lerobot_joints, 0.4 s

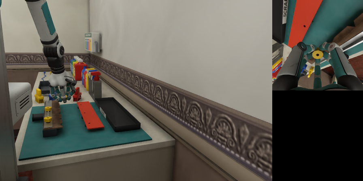R joints 15 27 122 0 12 -98, 562 -137 120, 32 -9 -94, 13 99 -5, 23, tips 0 -19 146, 19 -6 147, 12 16 145, -12 16 146, -19 -6 146. Torso joints 739. Camera -502 -309 411, 96 -17 -23, -17 -99 3
{"j1.pos": 15.4, "j2.pos": 26.8, "j3.pos": 122.0, "j4.pos": -0.2, "j5.pos": 11.9, "j6.pos": -98.1, "grip.pos": 15, "thumb_x.pos": 0.0, "thumb_y.pos": -19.3, "thumb_z.pos": 146.0, "index_x.pos": 19.3, "index_y.pos": -5.8, "index_z.pos": 146.6, "middle_x.pos": 12.0, "middle_y.pos": 15.7, "middle_z.pos": 145.5, "ring_x.pos": -11.8, "ring_y.pos": 15.6, "ring_z.pos": 146.2, "little_x.pos": -19.4, "little_y.pos": -5.7, "little_z.pos": 145.9, "t1.pos": 738.9}

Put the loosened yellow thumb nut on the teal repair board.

{"j1.pos": 25.0, "j2.pos": 22.0, "j3.pos": 130.0, "j4.pos": -0.4, "j5.pos": 10.6, "j6.pos": -61.9, "grip.pos": 5, "thumb_x.pos": 0.0, "thumb_y.pos": 5.8, "thumb_z.pos": 129.8, "index_x.pos": -16.6, "index_y.pos": 0.4, "index_z.pos": 120.6, "middle_x.pos": -9.0, "middle_y.pos": -9.3, "middle_z.pos": 122.5, "ring_x.pos": 11.9, "ring_y.pos": -10.6, "ring_z.pos": 121.2, "little_x.pos": 14.6, "little_y.pos": 0.3, "little_z.pos": 121.9, "t1.pos": 738.9}
